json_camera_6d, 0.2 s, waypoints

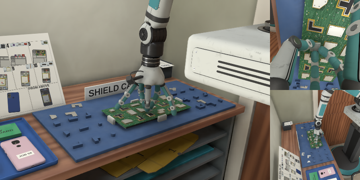R 44 57 1022, -5 93 36, 11 -35 93, 15, tips 0 -14 145, 100 -33 140, 9 12 146, -10 13 145, -90 -29 145. Base. Camera 474, 5 -93 -36
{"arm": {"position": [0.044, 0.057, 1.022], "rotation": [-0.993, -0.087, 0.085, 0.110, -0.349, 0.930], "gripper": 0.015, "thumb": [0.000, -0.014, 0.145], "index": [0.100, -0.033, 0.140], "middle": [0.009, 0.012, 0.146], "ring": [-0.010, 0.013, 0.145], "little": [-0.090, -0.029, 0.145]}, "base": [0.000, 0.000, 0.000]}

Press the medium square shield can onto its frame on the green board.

{"arm": {"position": [0.055, 0.066, 1.024], "rotation": [-0.988, -0.098, 0.117, 0.145, -0.346, 0.927], "gripper": 0.000, "thumb": [0.000, -0.010, 0.143], "index": [0.099, -0.032, 0.141], "middle": [0.006, 0.009, 0.144], "ring": [-0.007, 0.011, 0.144], "little": [-0.090, -0.029, 0.145]}, "base": [0.000, 0.000, 0.000]}
